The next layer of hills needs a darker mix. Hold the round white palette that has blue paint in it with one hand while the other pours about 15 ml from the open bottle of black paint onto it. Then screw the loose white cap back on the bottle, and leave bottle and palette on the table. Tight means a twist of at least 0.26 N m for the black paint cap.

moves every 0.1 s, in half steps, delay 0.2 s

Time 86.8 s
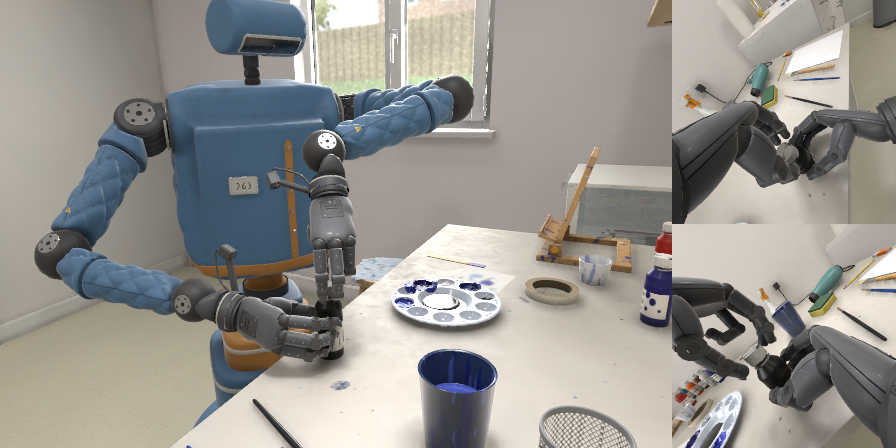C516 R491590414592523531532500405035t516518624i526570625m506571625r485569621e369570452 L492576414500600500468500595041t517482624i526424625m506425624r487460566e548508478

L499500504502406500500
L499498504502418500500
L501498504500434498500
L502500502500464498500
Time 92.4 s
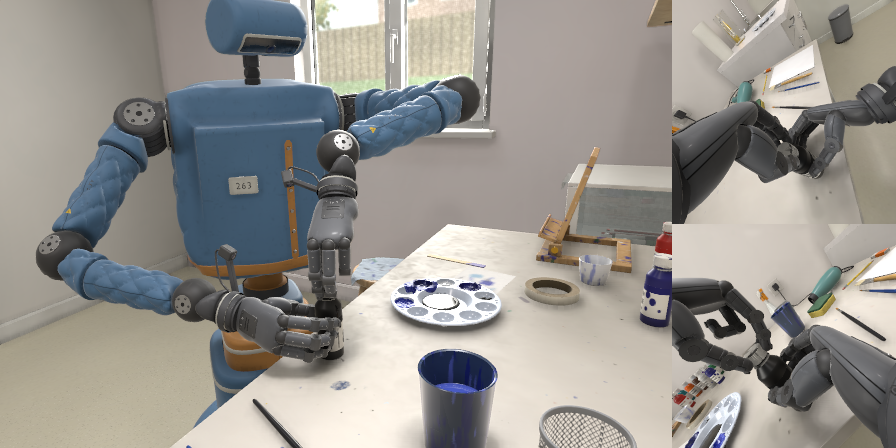C516 R491590413593522530531500405035t517518624i526569625m506570624r486568621e369571453 L492576414500600500510500599018t521472623i525437625m506438624r486457557e557508484

hold
hold
L500496502500520500500
L499496504500540500500e513496510
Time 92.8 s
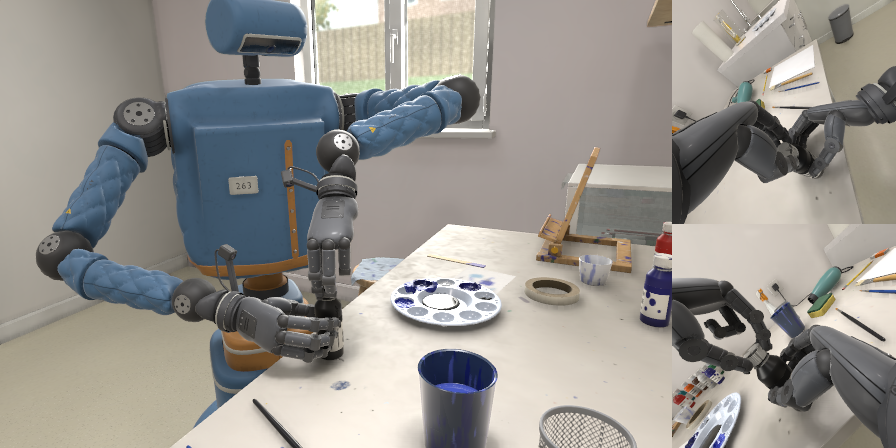C516 R491590413593523530531500405035t517518624i526569625m506570625r485568621e369571453 L492576414500600500510500599018t520472623i525437625m506438624r486457557e557508483

L501496504500552502500
L499496504500560502500e511494510
L500496502500560500500t493468486i499518492
L502496502500554500500
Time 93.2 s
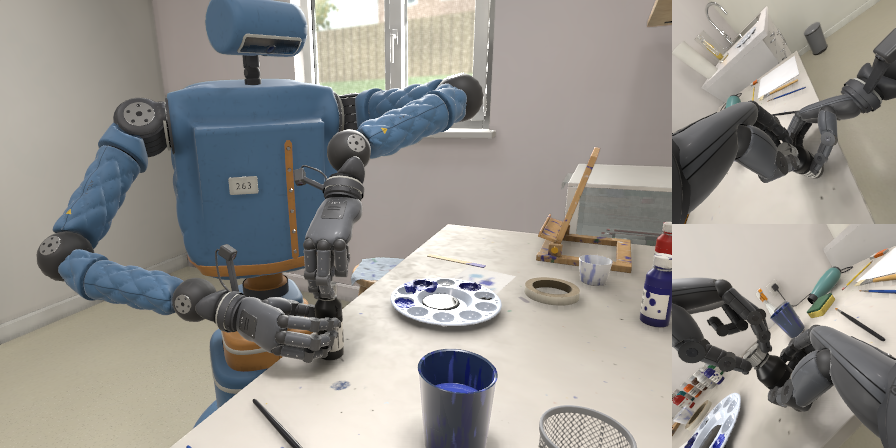C516 R491590413593523530531500405035t517517624i526569625m506570624r486568621e369571453 L492576415500600500539500592017t521472623i525439625m506437624r486457557e560507486

Rt498530492 L504496501500538500500t494470487i499510496m500517492
L504496501500518500500t496473489i500502500m500520491
Lt497477491i500502500m500520491
hold
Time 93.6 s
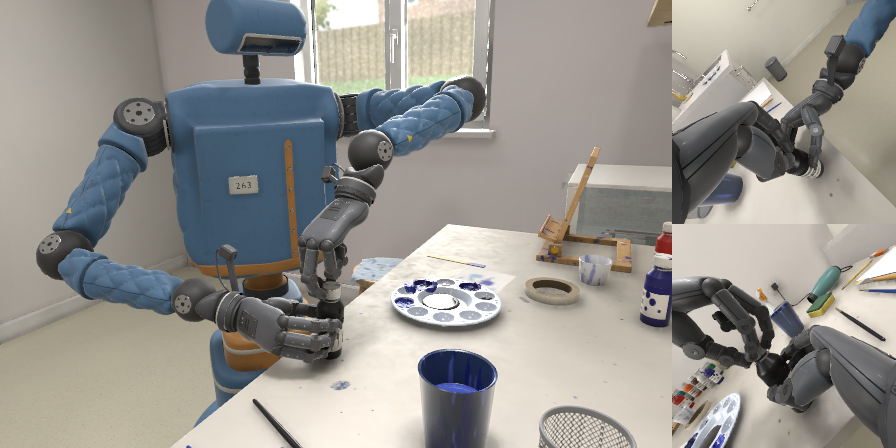C516 R491590413593523530531501405035t520520624i526572626m506571625r486568621e369570452 L491576415500600500567500574005t517465621i524453619m506434625r486457557e561509486

Rt495528492i498477494m500490497r500498500
hold
hold
hold
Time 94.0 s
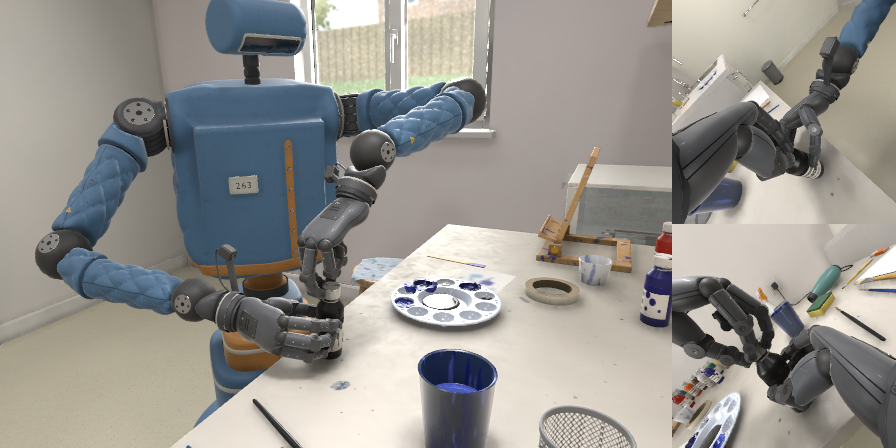C516 R491590413592523531531501405035t519520624i526572626m506571625r486568621e369570452 L491575415500600500568500574005t517465622i524453620m506434625r486457557e561509486

hold
Rt494527492i498477493
Lt497481492m500518492
Lt498492497i500501499m500508497
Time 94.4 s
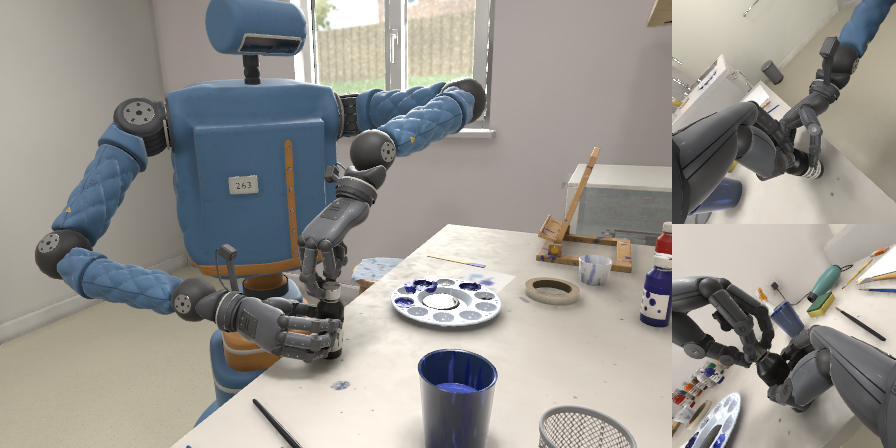C516 R491590413592523531531501405035t519520624i526572626m506571625r486568621e369570452 L491575415500600500568500574005t517465622i524453620m506434625r486457557e561509486

L504498499t500501500i500499500m500499500
hold
Lt499501500i500498501m500498500
Lt498501500i500497501m500498500
